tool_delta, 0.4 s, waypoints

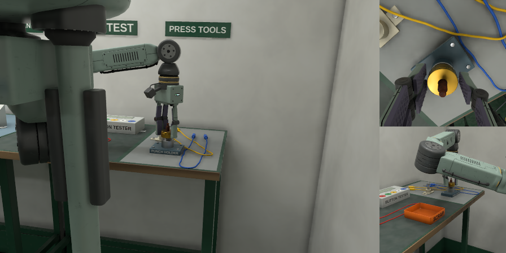R -61 233 897, 0 100 0, 68 0 -73, 48. Camera 301, 1 23 97, 100 -4 0

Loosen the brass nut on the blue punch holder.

R500500500500500426482
